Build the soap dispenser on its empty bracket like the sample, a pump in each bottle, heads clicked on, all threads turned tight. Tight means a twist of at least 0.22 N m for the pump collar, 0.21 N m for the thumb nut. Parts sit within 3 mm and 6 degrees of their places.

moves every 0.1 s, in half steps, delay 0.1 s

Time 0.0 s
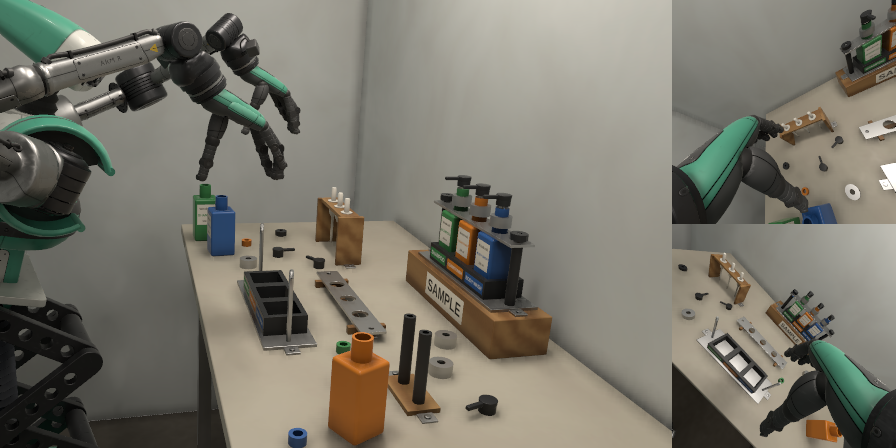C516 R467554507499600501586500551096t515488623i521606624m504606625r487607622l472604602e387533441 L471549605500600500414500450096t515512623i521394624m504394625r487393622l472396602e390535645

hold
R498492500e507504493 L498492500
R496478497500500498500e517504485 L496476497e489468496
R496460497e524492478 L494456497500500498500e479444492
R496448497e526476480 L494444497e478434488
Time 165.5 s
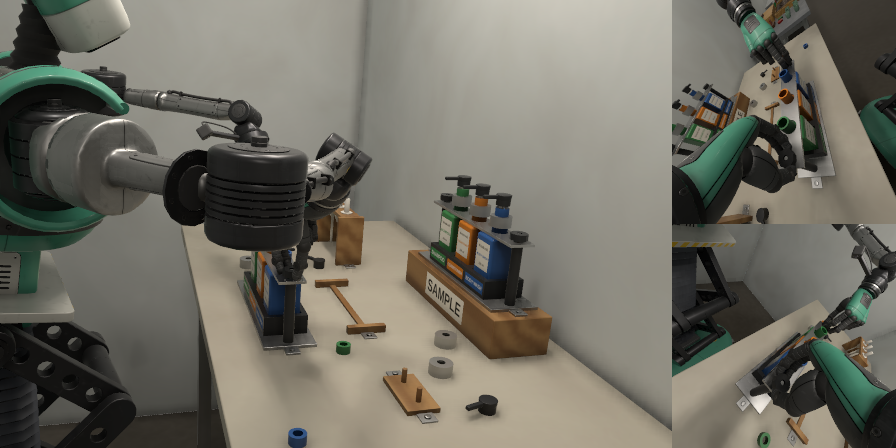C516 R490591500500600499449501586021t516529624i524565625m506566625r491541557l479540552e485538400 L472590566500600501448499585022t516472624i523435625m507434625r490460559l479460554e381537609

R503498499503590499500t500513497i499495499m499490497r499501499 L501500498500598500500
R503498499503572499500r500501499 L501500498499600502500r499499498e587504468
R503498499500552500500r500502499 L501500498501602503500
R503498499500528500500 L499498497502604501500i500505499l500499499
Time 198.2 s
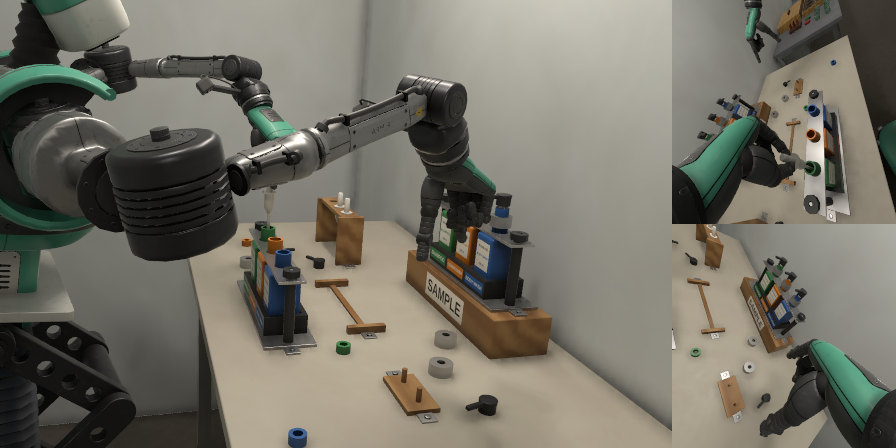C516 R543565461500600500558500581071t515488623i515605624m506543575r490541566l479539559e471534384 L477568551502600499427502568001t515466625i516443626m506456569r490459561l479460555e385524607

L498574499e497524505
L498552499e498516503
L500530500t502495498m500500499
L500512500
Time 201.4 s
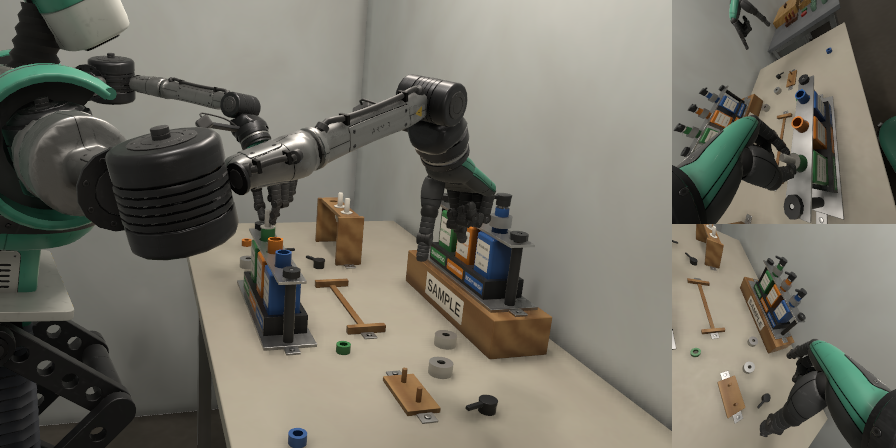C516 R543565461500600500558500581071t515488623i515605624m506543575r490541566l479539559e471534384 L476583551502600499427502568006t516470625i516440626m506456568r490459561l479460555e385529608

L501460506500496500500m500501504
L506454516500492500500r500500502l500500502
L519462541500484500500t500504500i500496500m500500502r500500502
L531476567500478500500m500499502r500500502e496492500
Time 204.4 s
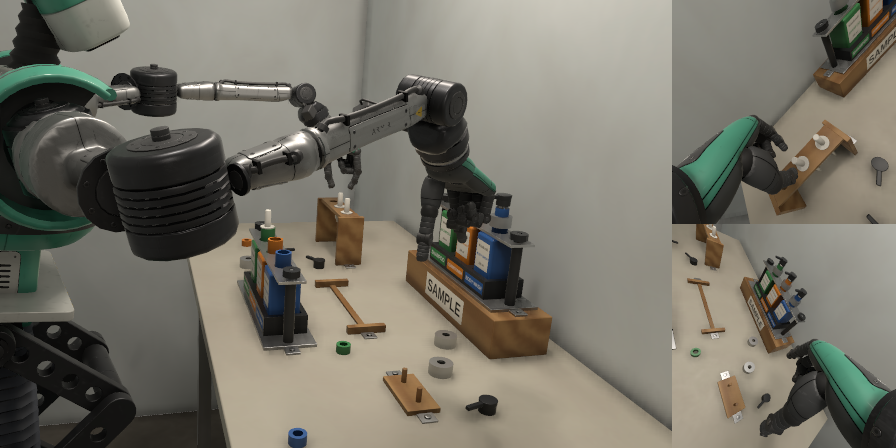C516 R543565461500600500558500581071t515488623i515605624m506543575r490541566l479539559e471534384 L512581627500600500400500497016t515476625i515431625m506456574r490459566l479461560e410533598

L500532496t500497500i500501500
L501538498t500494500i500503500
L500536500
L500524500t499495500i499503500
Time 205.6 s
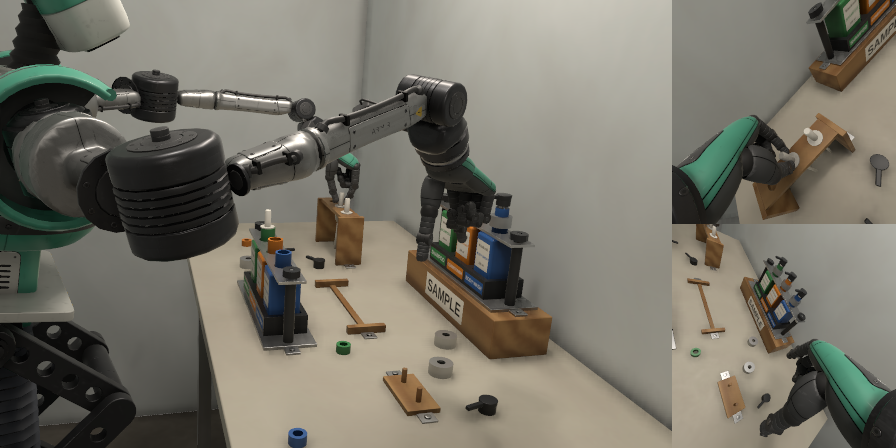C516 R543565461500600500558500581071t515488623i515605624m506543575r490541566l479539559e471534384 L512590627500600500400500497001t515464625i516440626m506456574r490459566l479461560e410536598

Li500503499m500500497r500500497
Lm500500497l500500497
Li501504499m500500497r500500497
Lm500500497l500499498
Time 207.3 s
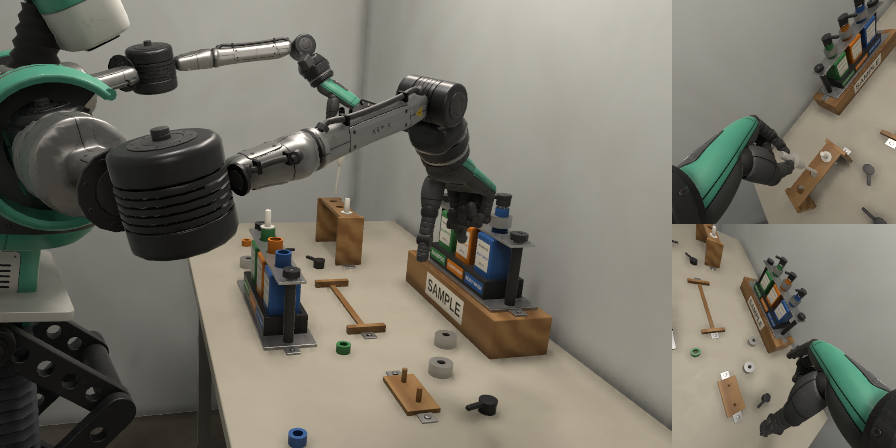C516 R543565461500600500558500581071t515488623i515605624m506543575r490541566l479539559e471534384 L510554620500600501400500508000t515463624i516440626m507456569r490459561l479460555e408521597

L465474392497532501500
L466482390497532501500
L465490387499532502500
L465494387499532502500
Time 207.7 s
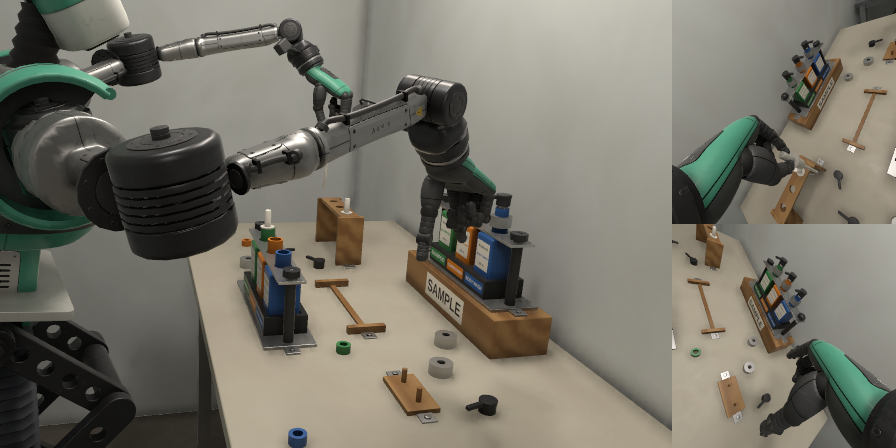C516 R543565461500600500558500581071t515488623i515605624m506543575r490541566l479539559e471534384 L502547595500600500406500533000t515463624i516440626m507456569r490459561l478460555e397518601

L465496387497532501500e482496505
L464498389497532501500e489494502
L464502389499532502500e496494500
L465506387499532502500
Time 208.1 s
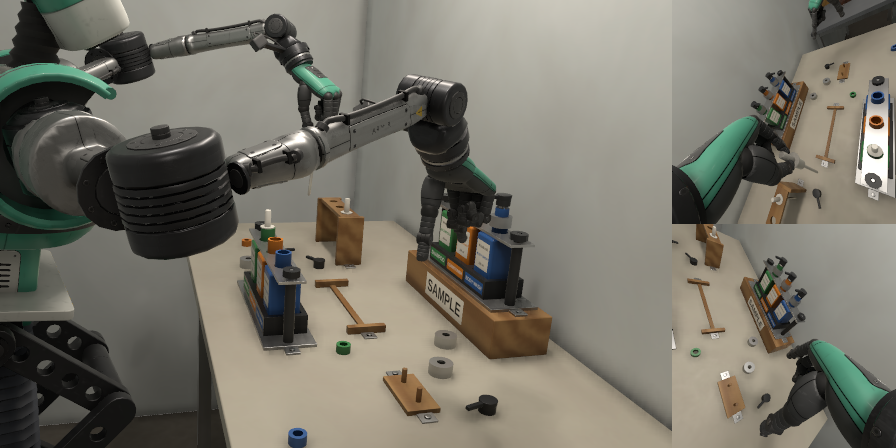C516 R543565461500600500558500581071t515488623i515605624m506543575r490541566l479539559e471534384 L495546574500600500414500552000t515463624i516440626m507456569r490459561l478460555e395517602

L467506388498532499500
L467510388497532501500
L467512393497532501500
L469516404499530502500e520500491
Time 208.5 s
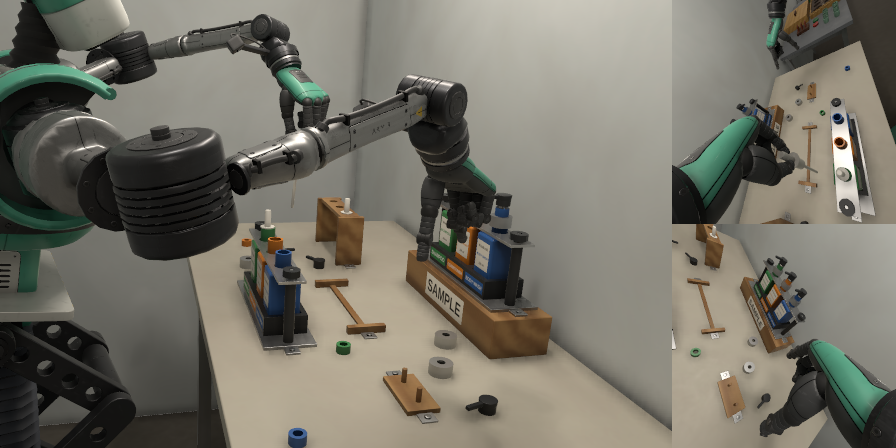C516 R543565461500600500558500581071t515488623i515605624m506543575r490541566l479539559e471534384 L488548550500600500429500570000t515463624i516440626m507456569r490459561l478460555e397517601

L474518419500528500500e521498490
L482516446500522500500e517500492
L491514470499516502500
L496508488497508501500
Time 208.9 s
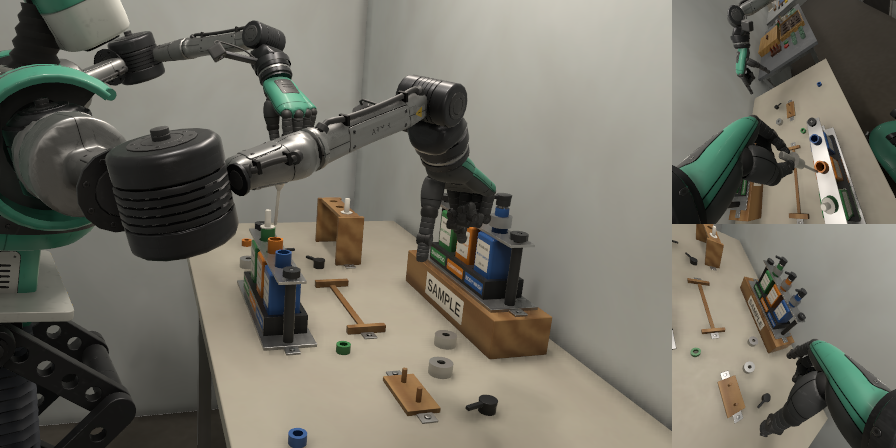C516 R543565461500600500558500581071t515488623i515605624m506543575r490541566l479539559e471534384 L482552533500600501444499583000t515463624i516440626m507456569r490459561l478460555e401517599

hold
hold
hold
hold
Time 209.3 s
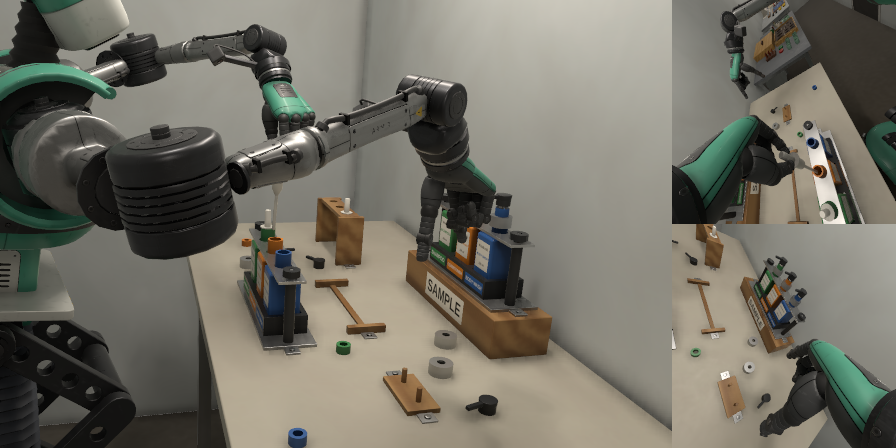C516 R543565461500600500558500581071t515488623i515605624m506543575r490541566l479539559e471534384 L482553532500600500447500585000t515463624i516440626m507456569r490459561l478460555e402518599

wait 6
L497504505494500494500
L495510508489500491500
L496518507491500492500
L498524503493500496500
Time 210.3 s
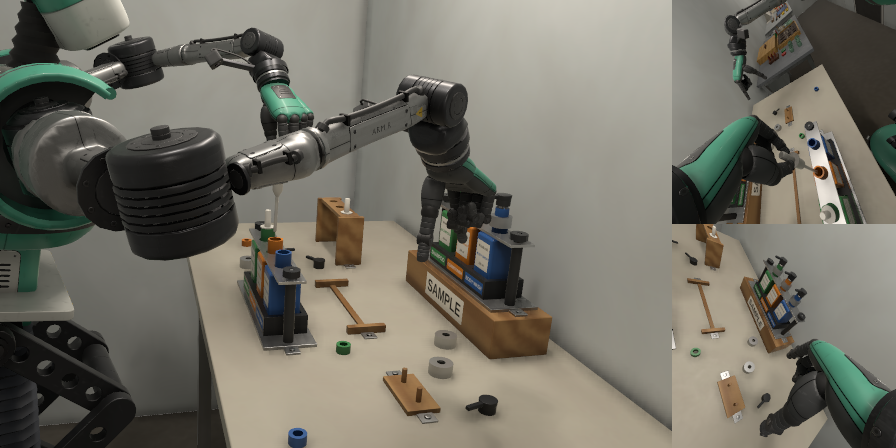C516 R543565461500600500558500581071t515488623i515605624m506543575r490541566l479539559e471534384 L481554533504600495447506585000t515463624i516440626m507456569r490459561l478460555e398521602

L499532502
L500540500
L500562500
L500582500e500524504
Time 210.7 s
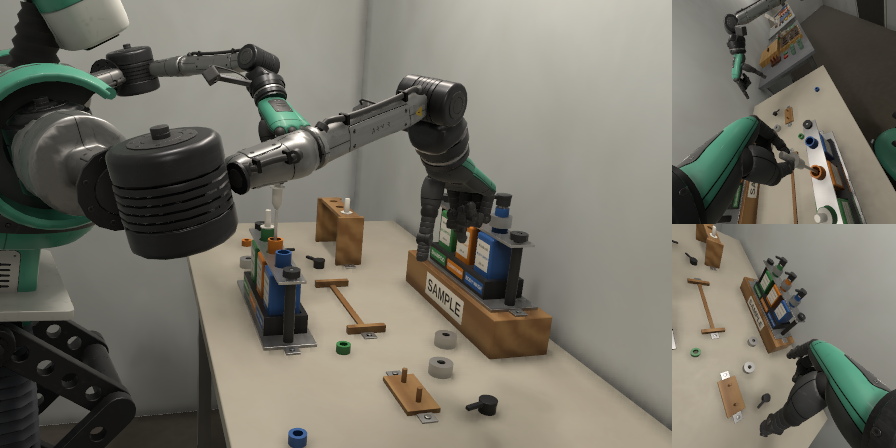C516 R543565461500600500558500581071t515488623i515605624m506543575r490541566l479539559e471534384 L481561533505600493447508585000t515463624i516440626m507456569r490459561l478460555e398524603

L497590501
L498582499
L498560499
L498536499
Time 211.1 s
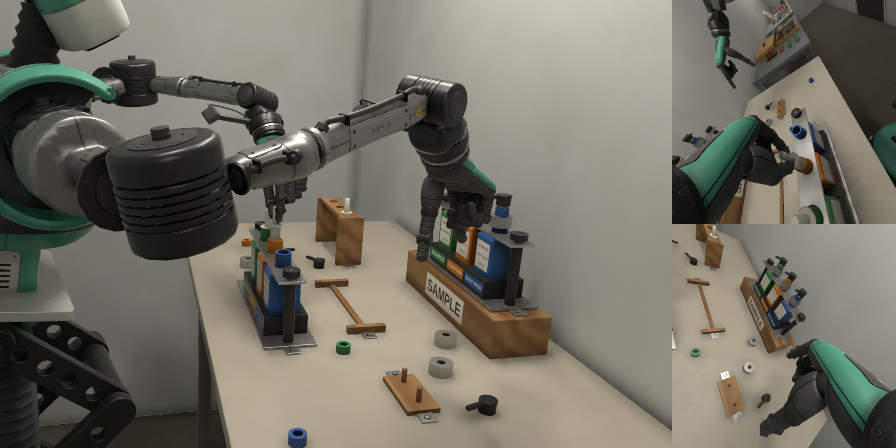C516 R543565461500600500558500581071t515488623i515605624m506543575r490541566l479539559e471534384 L481578533505600493447508585000t515463624i516440626m507456569r490459561l478460555e398530604

L500516500
hold
hold
hold
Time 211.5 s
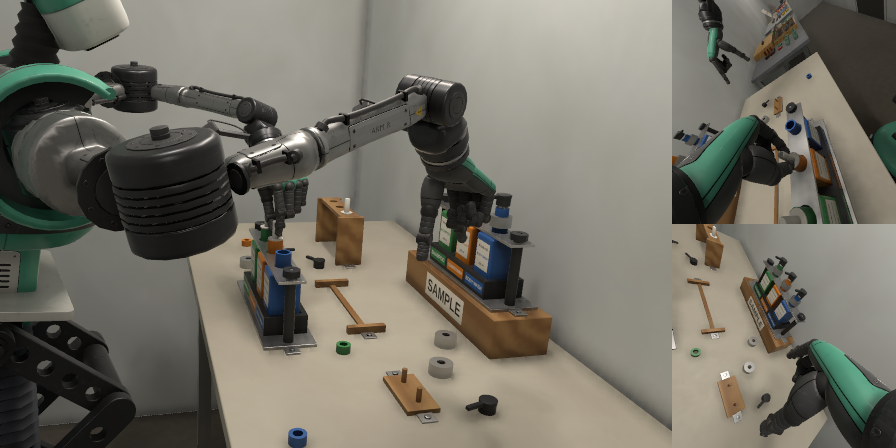C516 R543565461500600500558500581071t515488623i515605624m506543575r490541566l479539559e471534384 L481583533505600493447508585000t515463624i516440626m507456569r490459561l478460555e398533604

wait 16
Lt501497499
Lt500499500i500501500
Lt500501500i500499500
Lt500501500i500499500
Lt500502500i500498500
L500498500t500503500i500497500
L500486500t500506500i499495500m500500501r500500501l500500501
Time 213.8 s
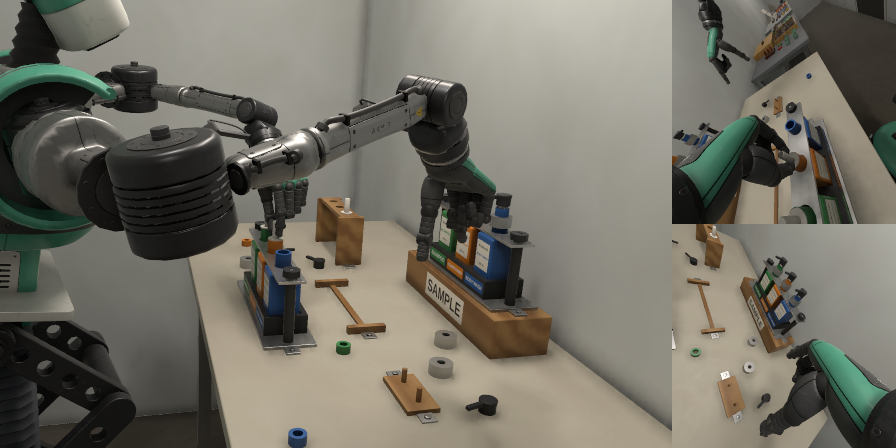C516 R543565461500600500558500581071t515488623i515605624m506543575r490541566l479539559e471534384 L481583533505600493447508585003t515465625i516438626m507456569r490459561l478460555e398533604

L499470502t500506500i499497500m500500502r500500502l500500502
L503456507500496500500m500501503r500501503e496476500
L506452516502492501500m500501503r500501503
L517462544502484501500t500505500i500496500m500500502r500501503l500500502
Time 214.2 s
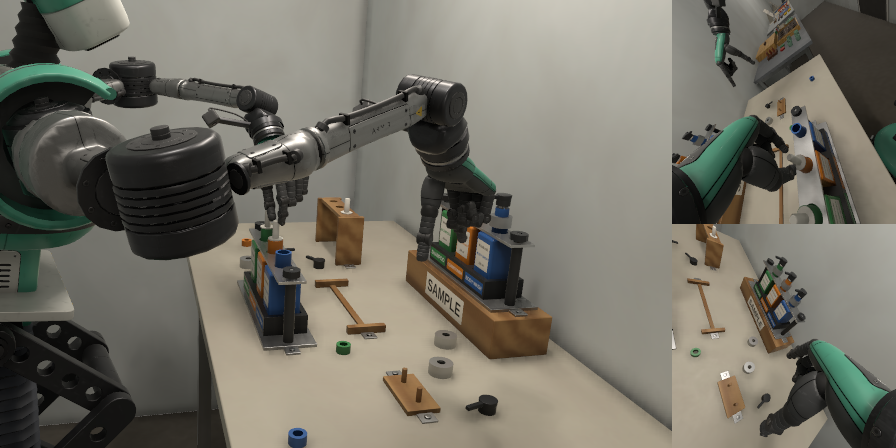C516 R543565461500600500558500581071t515488623i515605624m506543575r490541566l479539559e471534384 L482576534505600493446508584010t515471625i515434626m507457571r490459563l478460557e397530604

L530478572502476501500m500500502
L541488595502474501500
L545494607503472502500m500500502r500500501l501500501e488496504
L545500612503472502500e497496501
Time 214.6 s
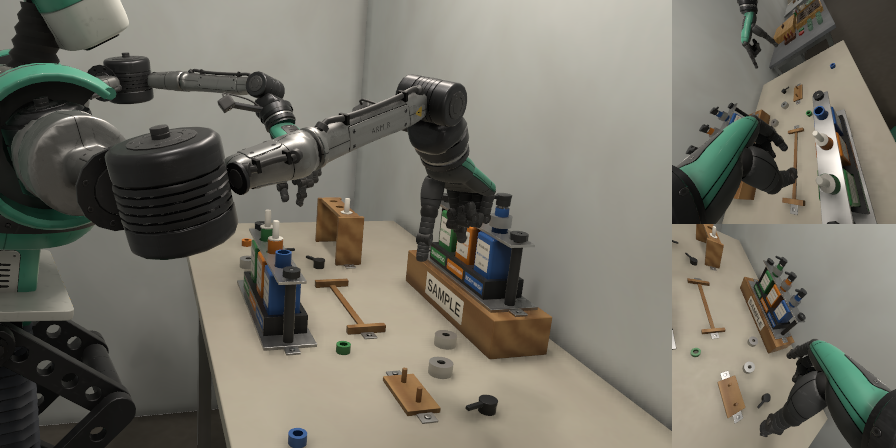C516 R543565461500600500558500581071t515488623i515605624m506543575r490541566l479539559e471534384 L490572553505600496431506572016t515475625i515431626m507457574r490460566l478460558e394528605

L546502610503472502500e503502499
L546506610503472502500l500501501e512502496
L546510610502472504500e516504494
L547510611502472501500e527504491
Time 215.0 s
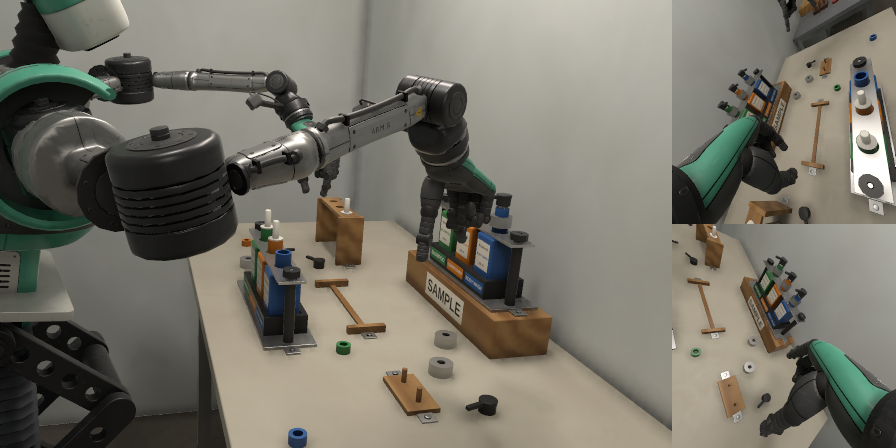C516 R543565461500600500558500581071t515488623i515605624m506543575r490541566l479539559e471534384 L498573574503600498419504558017t515476625i515430626m507457574r490460566l478461559e395528605

L547514611503472502500l501500500e532508487
L547514611503472502500e540508483
L545516607503472502500e546508477
L543522596503472502500e549512472
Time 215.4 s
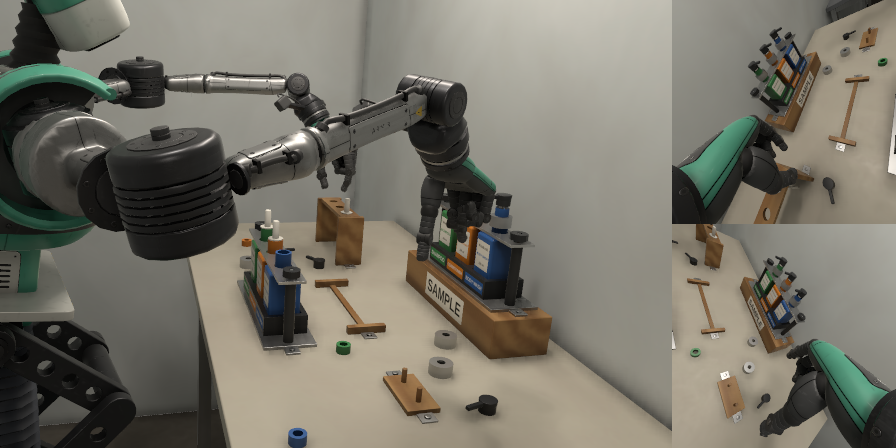C516 R543565461500600500558500581071t515488623i515605624m506543575r490541566l479539559e471534384 L509576601501600499407501538017t515476625i515430626m507457574r490460566l479461559e405530600

L537520583502474501500e550512470
L525520557502480501500
L516516531503488499500
L507510512503494499500
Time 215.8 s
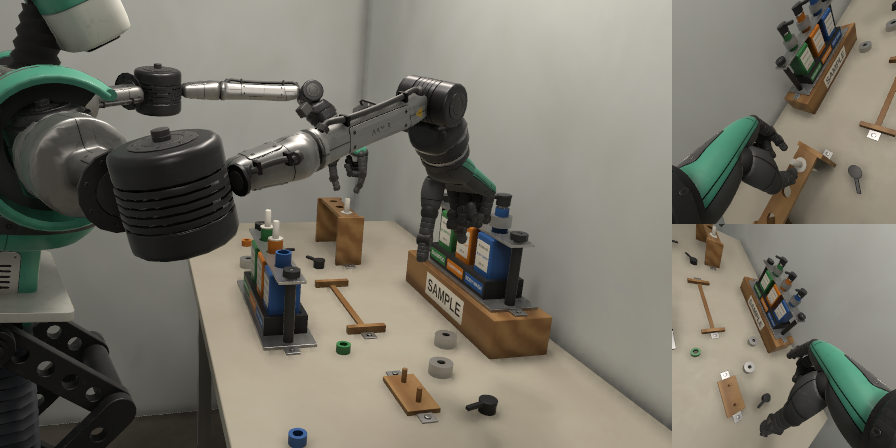C516 R543565461500600500558500581071t515488623i515605624m506543575r490541566l479539559e471534384 L515580613500600499403500524017t515476625i515430626m507457574r490460566l479461559e412532596

L501504503
hold
hold
hold
hold
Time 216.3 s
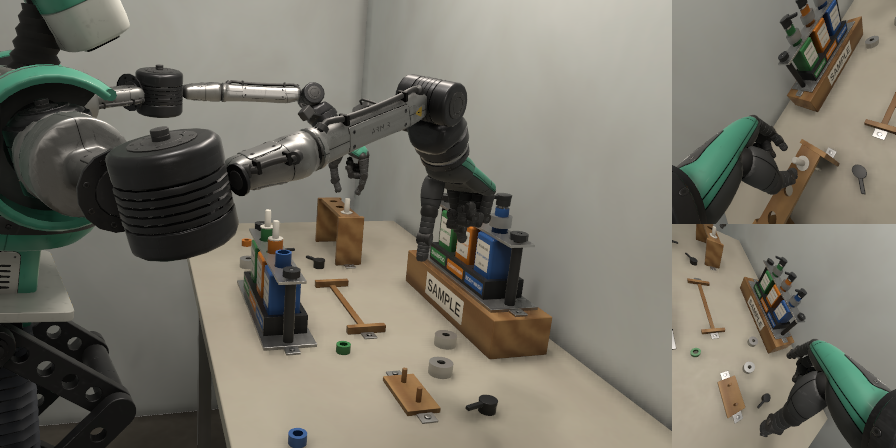C516 R543565461500600500558500581071t515488623i515605624m506543575r490541566l479539559e471534384 L515581614500600500403500523017t515476625i515430626m507457574r490460566l479461559e413533595

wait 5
L499516497
L499534497t500497500i500505500
L499542497t500494500i500507500
L500536500
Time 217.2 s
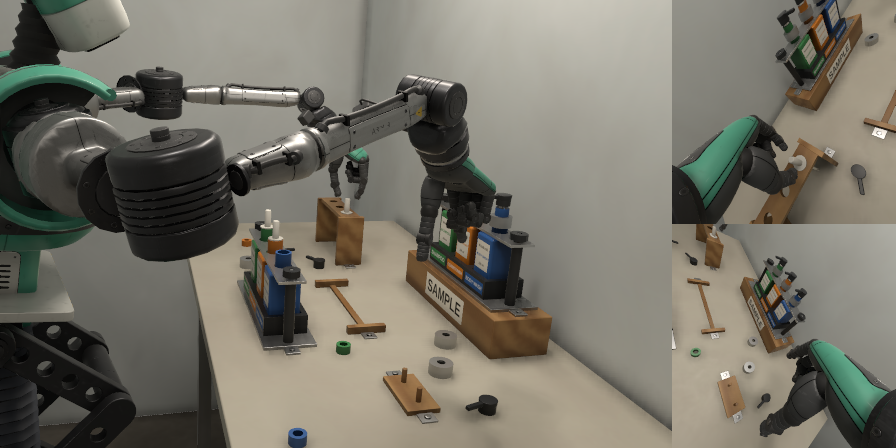C516 R543565461500600500558500581071t515488623i515605624m506543575r490541566l479539559e471534384 L515585614500600500403500523016t515475625i515431626m507457574r490460566l479461559e413535596

L500522500t500495500i500507500
Lt500496500i501507500
Lt500495500i501507500
L498500499t500495500i501507500
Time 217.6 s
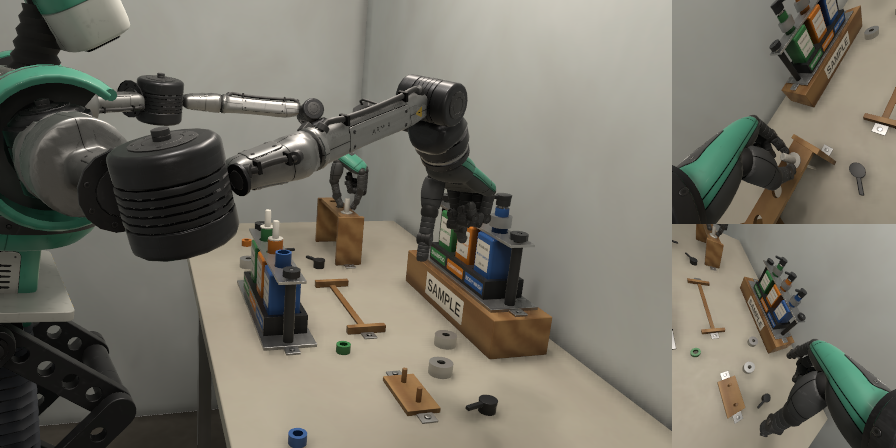C516 R543565461500600500558500581071t515488623i515605624m506543575r490541566l479539559e471534384 L516590614500600500403500523004t515468625i516441626m507457575r490460566l479461559e413537596

Lt500495500i500504500
Lt501496499i501507498m500500499r500500499
Li501507497m500500497r500500497l500500498
Lt501496498i501506497
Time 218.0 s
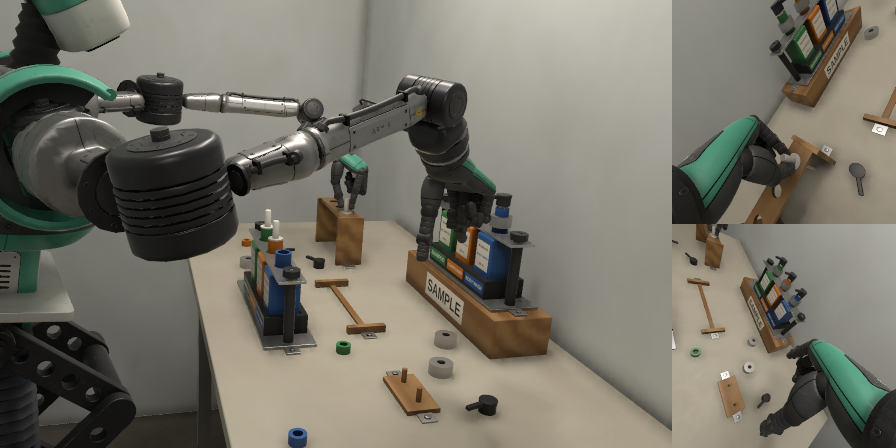C516 R543565461500600500558500581071t515488623i515605624m506543575r490541566l479539559e471534384 L515589614500600500403500523001t515466625i516443627m507457574r490460566l479461559e413537596

Li500504498m500500497r500500497l500500497
Lm500500497r500499498
hold
hold
Lm500500499r500499498l500499499
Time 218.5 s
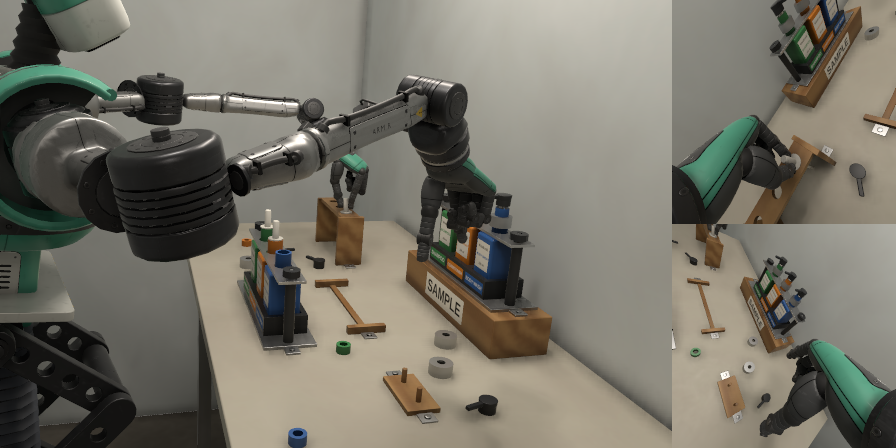C516 R543565461500600500558500581071t515488623i515605624m506543575r490541566l479539559e471534384 L516589614500600500403500523002t515468625i516445626m507457569r490459561l478460556e413537596

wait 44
L499498502
L502492501
L500484500
L497472501
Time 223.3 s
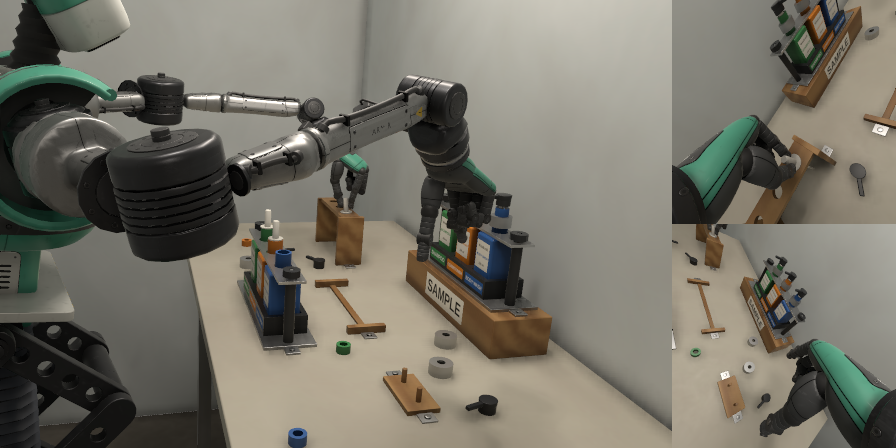C516 R543565461500600500558500581071t515488623i515605624m506543575r490541566l479539559e471534384 L516589614500600500403500523002t515469625i516446626m507457569r490458560l478460555e413536595

L497444501
L497412501
L498390499e506448490
L499384494e511442483
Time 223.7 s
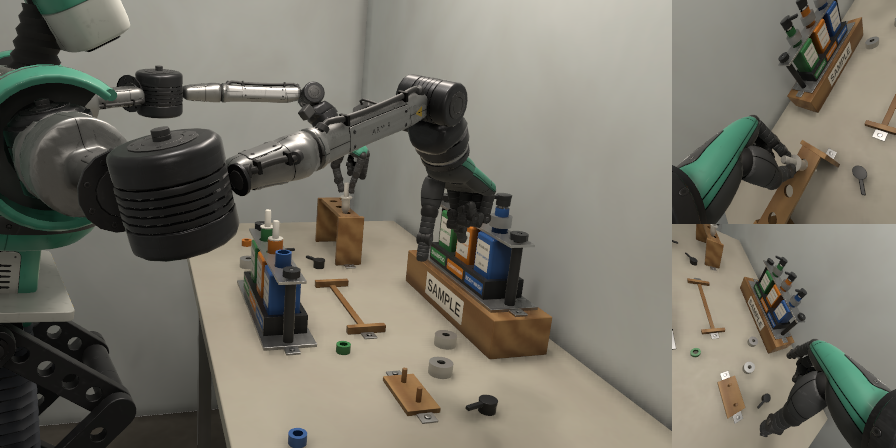C516 R543565461500600500558500581071t515488623i515605624m506543575r490541566l479539559e471534384 L515578614500600500403500523002t515469625i516446626m507457569r490458560l478460555e413532595

L496396481500508500500
L491418459500518500500
L481440430500526500500
L474454407499532502500
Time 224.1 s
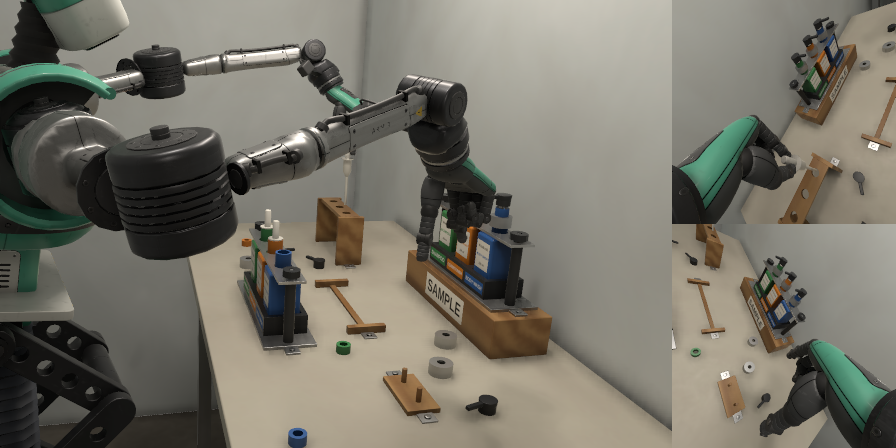C516 R543565461500600500558500581071t515488623i515605624m506543575r490541566l479539559e471534384 L514556609500600500404500529002t515469625i516446626m507457569r490458560l478460555e414522593

L468466394499532502500
L468476387500532500500e471484515
L468484384498532499500
L468488384497532501500
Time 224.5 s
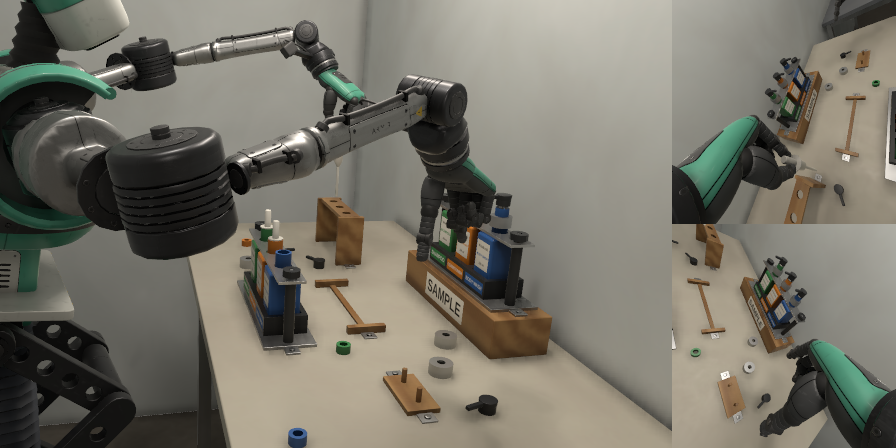C516 R543565461500600500558500581071t515488623i515605624m506543575r490541566l479539559e471534384 L508549588500600501413500550002t515469625i516446626m507457569r490458560l478460555e407519597

L468496384499530502500
Re500502500 L469498385499530502500e499494497
L469498385497532501500e503494495
L468500384497532501500e510496492
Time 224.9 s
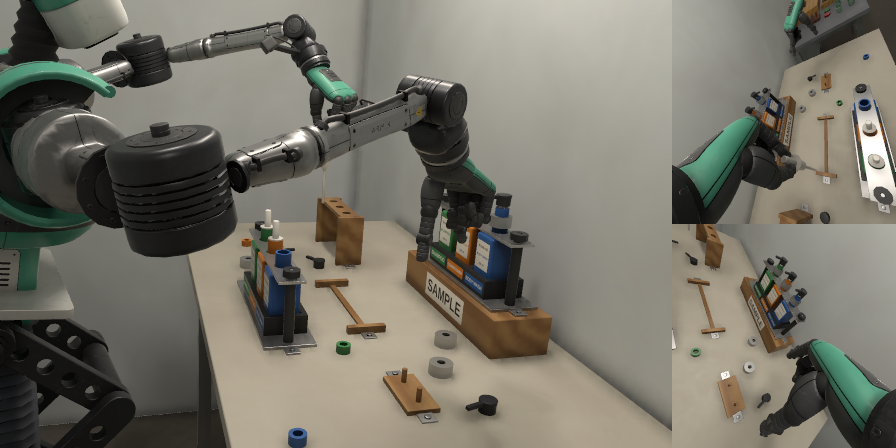C516 R543565461500600500558500581071t515488623i515605624m506543575r490541566l479539559e471534384 L501547564500600501427500568002t515469625i516446626m507457569r490458560l478460555e405517597

L468504384497530501500e516498489
L469506385499530502500
L468510387499532502500i501502498
L469512390498532499500
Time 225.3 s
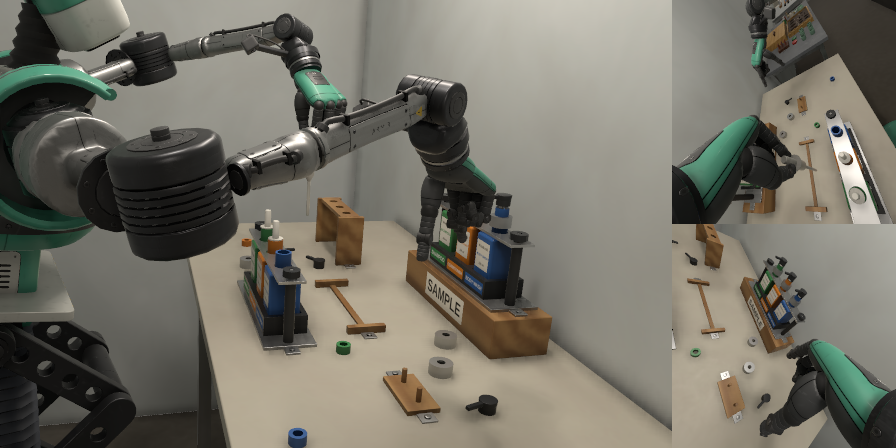C516 R543565461500600500558500581071t515488623i515605624m506543575r490541566l479539559e471534384 L495548539500600500444500583002t515469625i516446626m507457569r490458560l478460555e409517595

L471514401498530499500e533502478
L476518416499528502500e530500476
L485516443499522502500
L492514469498516499500
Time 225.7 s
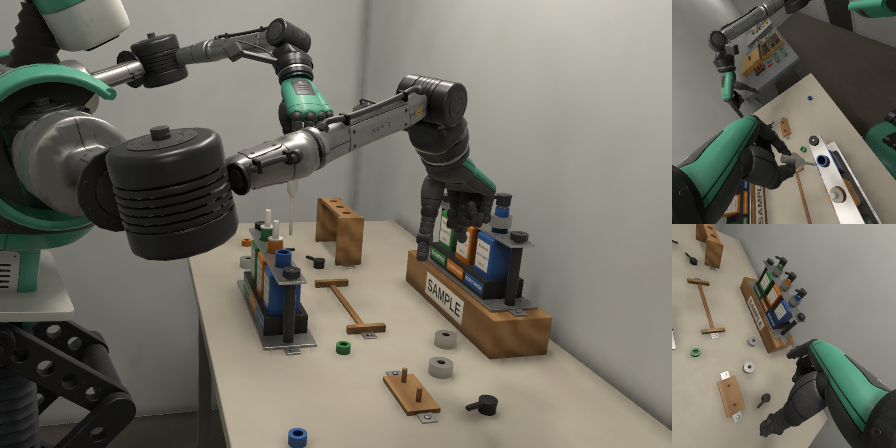C516 R543565461500600500558500581071t515488623i515605624m506543575r490541566l479539559e471534384 L488551518500600500464500593002t515467624i517444626m507457569r490458560l478460555e415517590

L496508488498508499500
hold
hold
hold
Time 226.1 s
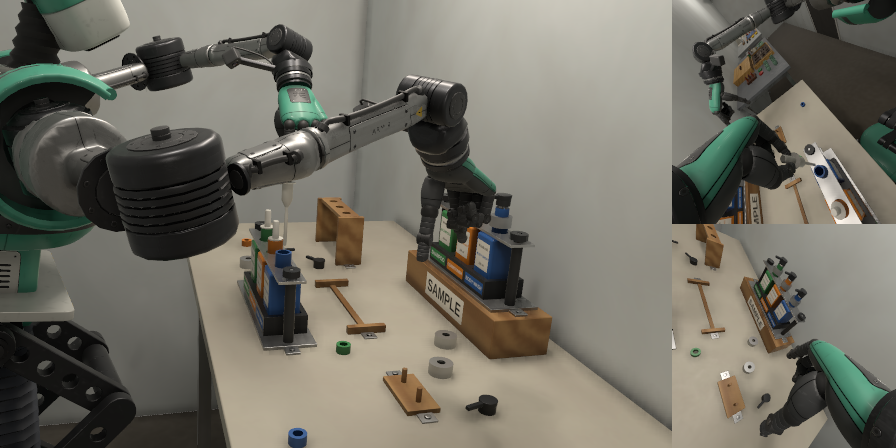C516 R543565461500600500558500581071t515488623i515605624m506543575r490541566l479539559e471534384 L487553514500600500471500596002t515467624i517444626m507457569r490458560l478460555e418518588

hold
hold
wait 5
L500504500509500501500
L498510499516500501500
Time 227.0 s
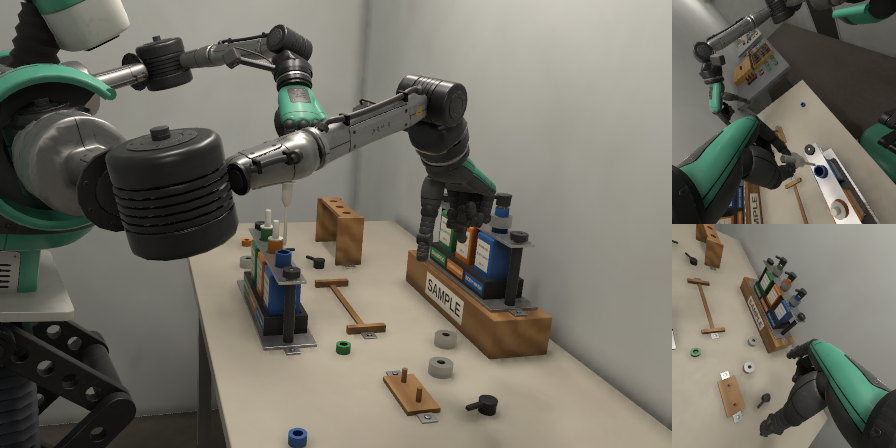C516 R543565461500600500558500581071t515488623i515605624m506543575r490541566l479539559e471534384 L487553514500600500471500596002t515467624i517444626m507457569r490458560l478460555e418518589

L498518499512500500500
L498524499507500500500
L497532501
L499540502
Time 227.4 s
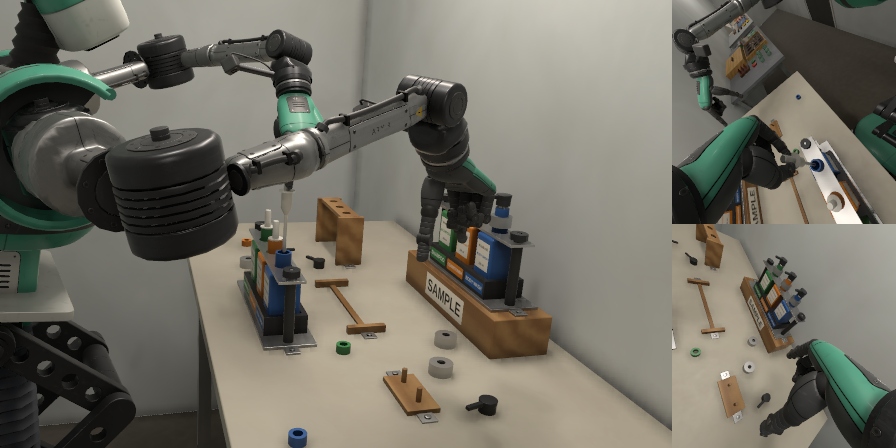C516 R543565461500600500558500581071t515488623i515605624m506543575r490541566l479539559e471534384 L487557514499600508471492595002t515467624i517444626m507457569r490458560l478460555e419517587

L500562500e501518506
L498582499
L500588500
L500582500
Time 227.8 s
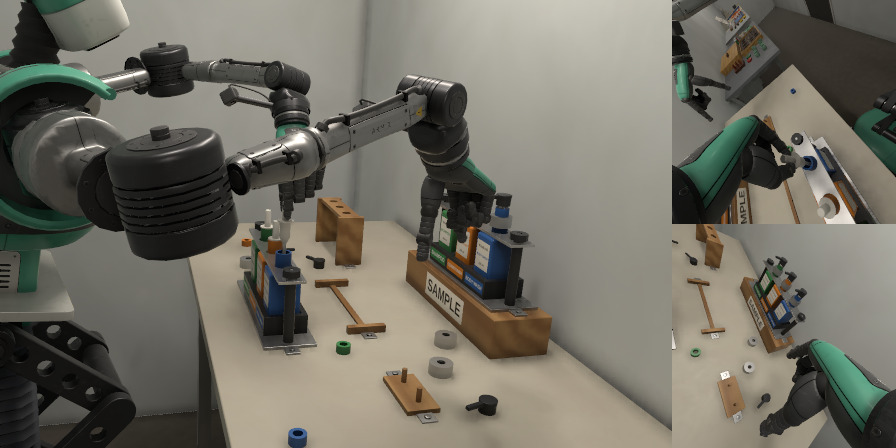C516 R543565461500600500558500581071t515488623i515605624m506543575r490541566l479539559e471534384 L487572514499600508471492595002t515467624i517444626m507457569r490458560l478460555e419521588

L500560500
L497534501
L497514501
hold
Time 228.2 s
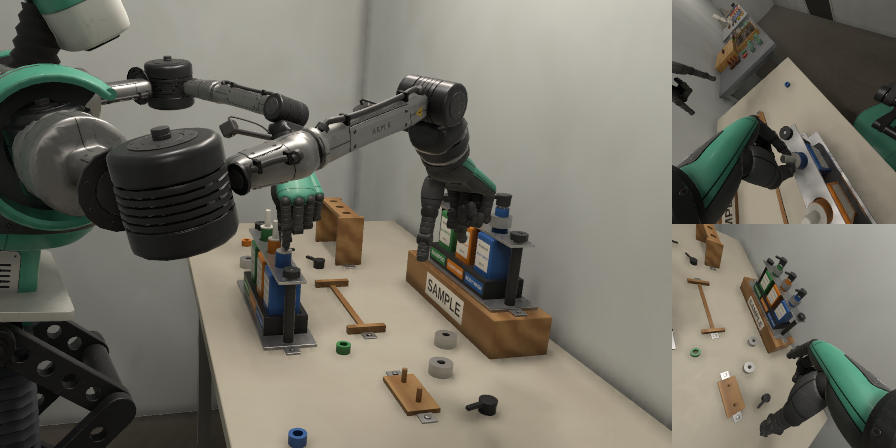C516 R543565461500600500558500581071t515488623i515605624m506543575r490541566l479539559e471534384 L487583514499600508471492595002t515467624i517444626m507457569r490458560l478460555e420528589

hold
hold
hold
hold
L500500500
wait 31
Lt501496499i500503499
Lt500498500i500501500
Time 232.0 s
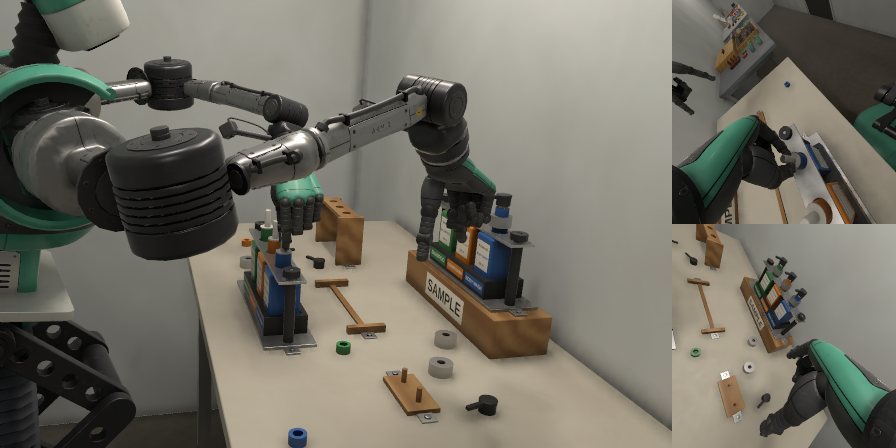C516 R543565461500600500558500581071t515488623i515605624m506543575r490541566l479539559e471534384 L487583514499600508471492595002t515467624i517444626m507457569r490458560l478460555e420528589

Lt500501500i500499500
Li500499500
Lt500502500i500498500
L500498500t500503500i500498500
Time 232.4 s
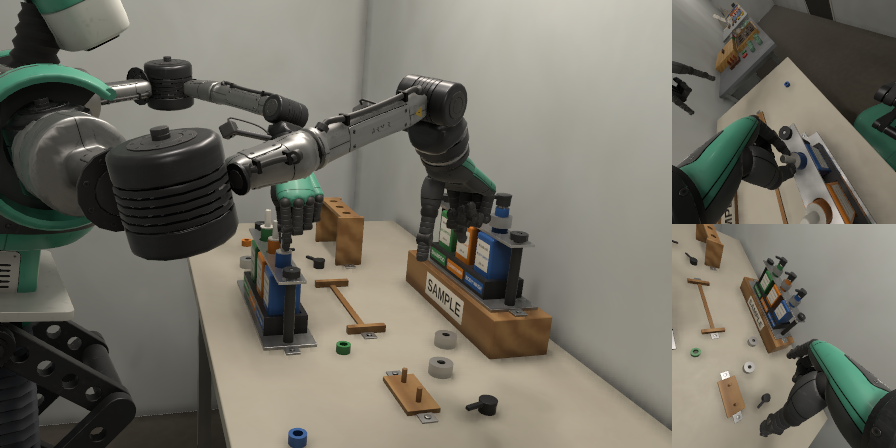C516 R543565461500600500558500581071t515488623i515605624m506543575r490541566l479539559e471534384 L487583514499600508471492595004t515469624i516442626m507457569r490458560l478460555e420528589

L500486500t500505500i499494500m500500501r500500501e498488499
L500472500t500503500i499494500m500500502r500500502l500500502e499482497
L502462504t500501500m500501503e499482497
L506460513499498502500t500499500m500501503r500500502e493486503
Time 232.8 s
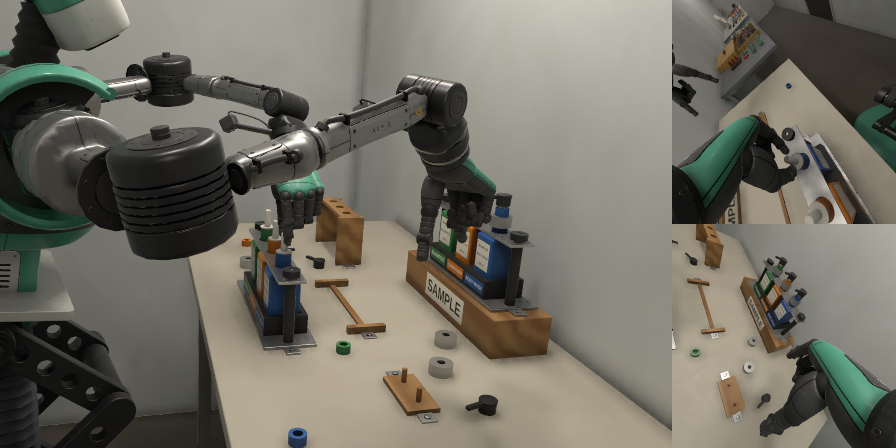C516 R543565461500600500558500581071t515488623i515605624m506543575r490541566l479539559e471534384 L487580514500600508471492595010t515472625i516437626m507457570r490459562l478460556e420526589

L517474537496494502500t500505500i499493500m500500502r500500502l500500502
L524494563495490504500t500511500i500488500m500499502r500500502
L526514588494486506500t500515500i500485500
L525524606494486506500r500501501l501501501
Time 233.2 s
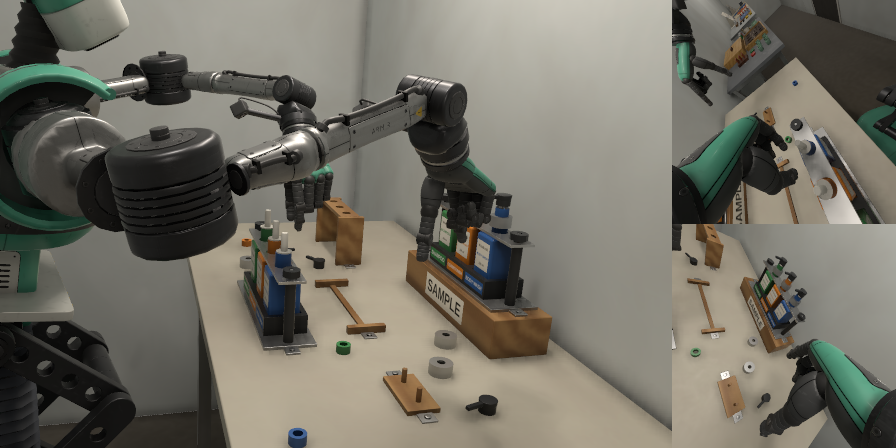C516 R543565461500600500558500581071t515488623i515605624m506543575r490541566l479539559e471534384 L491576523497600505466494594021t515479625i515427626m507457573r490459564l478460558e418526591

L516534612494486506500r500501501e467526529
L504538612494486506500e466522528
L492542612494486506500r500501501e460526529
L482544610495488504500e454528530
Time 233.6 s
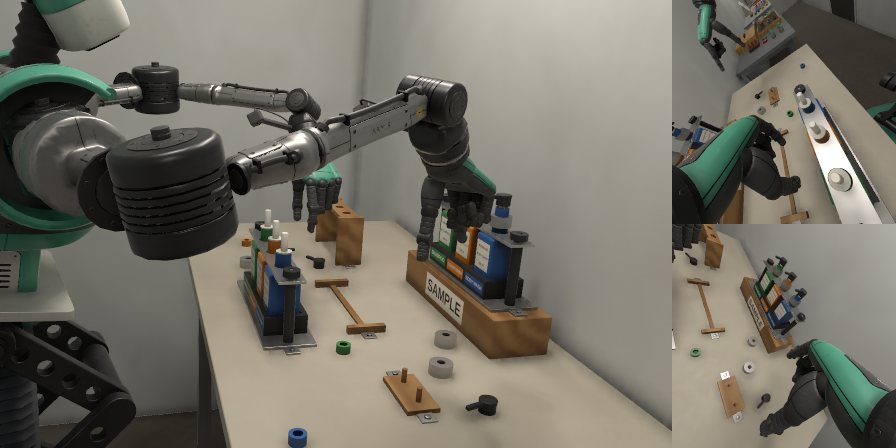C516 R543565461500600500558500581071t515488623i515605624m506543575r490541566l479539559e471534384 L494583547493600500456497590034t515487625i515420626m507456574r490459565l479461559e411532597

L470548606495490504500e450526530
L458548602495490504500e444526528
L449548598496492502500m499500501e438524527
L439550591497494501500e439520525
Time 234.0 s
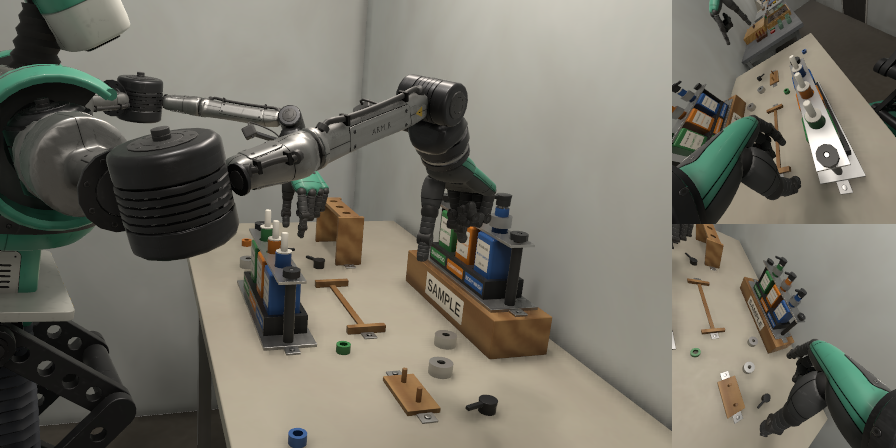C516 R543565461500600500558500581071t515488623i515605624m506543575r490541566l479539559e471534384 L487593570490599495449500586034t515488625i515420626m507456574r490460566l479461559e401538603

L428552582499496502500
L424550575
L425546561
L434542548
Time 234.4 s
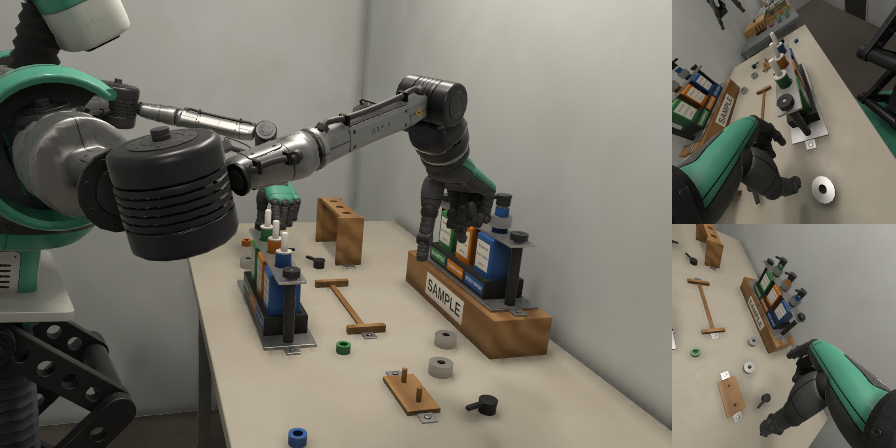C516 R543565461500600500558500581071t515488623i515605624m506543575r490541566l479539559e471534384 L470605588490599494447500585034t515488625i515420626m506456574r490460566l479461559e382543608

L452532531
L472522518
L490512505
L497504501
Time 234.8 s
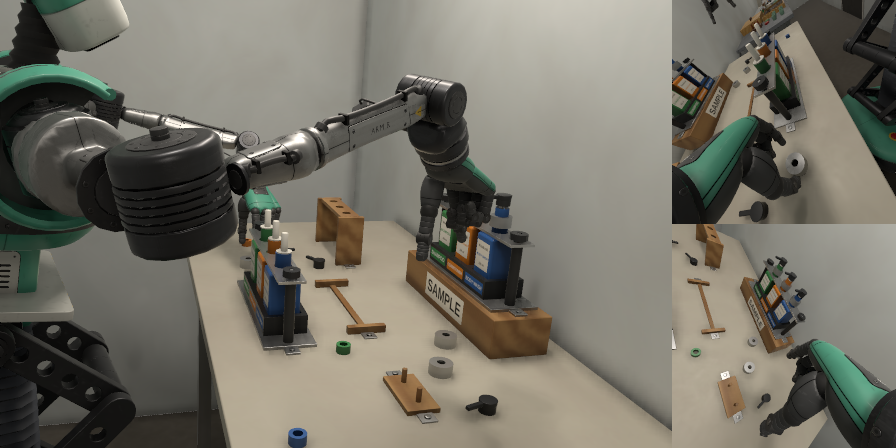C516 R543565461500600500558500581071t515488623i515605624m506543575r490541566l479539559e471534384 L463611593490599494447500585034t515488625i515420626m506456574r490460566l479461559e377545609

hold
hold
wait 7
L501514498
L504532498t500497500i500502500e511504498
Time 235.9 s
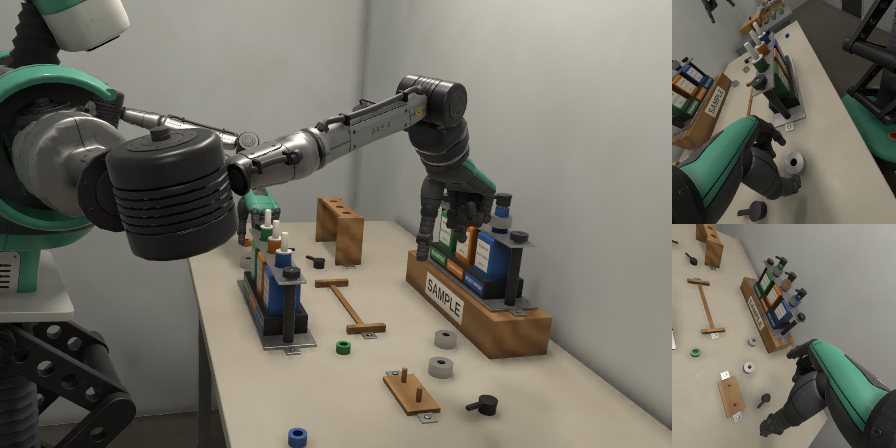C516 R543565461500600500558500581071t515488623i515605624m506543575r490541566l479539559e471534384 L463611593490599494447500585034t515488625i515420626m506456574r490460566l479461559e377545609

L501540498t500492500i500508500
L500536500t500488500i500512500
L498524499t500496500i500505500
L500508500t500495499i500506499m500500499r500500499
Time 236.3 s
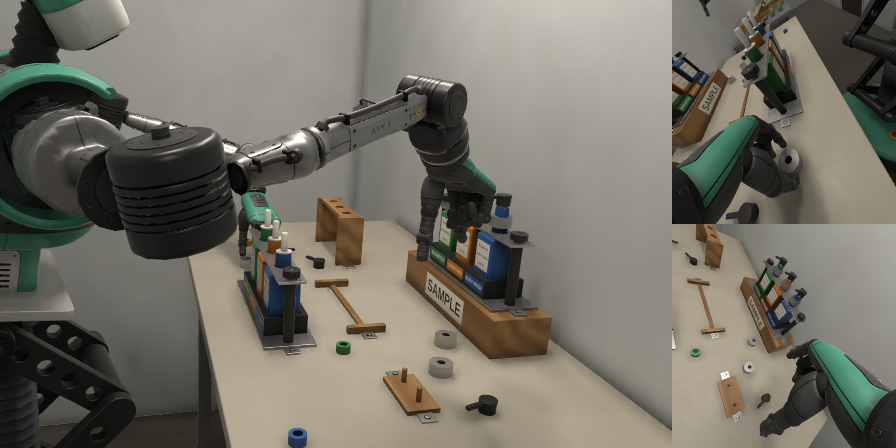C516 R543565461500600500558500581071t515488623i515605624m506543575r490541566l479539559e471534384 L463618593490599494447500585024t515481625i515426626m506456574r490460566l479461559e379546609

Lt501491498i501510497m501500497r500500497l500500498
Lt501484497i501516496l501500497
Lt501486497i501514497m500500497r500500497
Lm500500497r500500497l501499498
